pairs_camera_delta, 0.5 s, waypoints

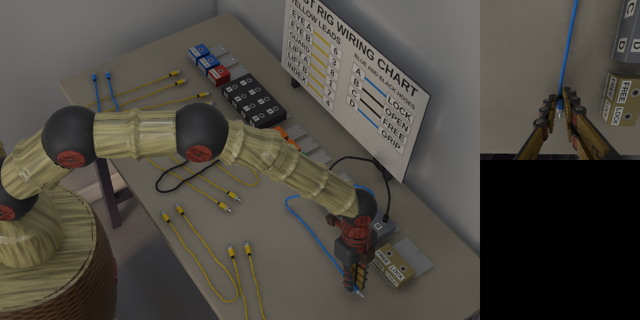R 275 297 1628, 8 70 71, 79 -48 39, 13. Base. Camera 1502, 1 -63 -78

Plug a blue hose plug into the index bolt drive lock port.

position x=+9 y=-36 z=-53 rotation rx=+21.3 ry=+8.0 rz=+20.0 grip=-12 | base forward=+0 left=+0 turn_left=+0.0
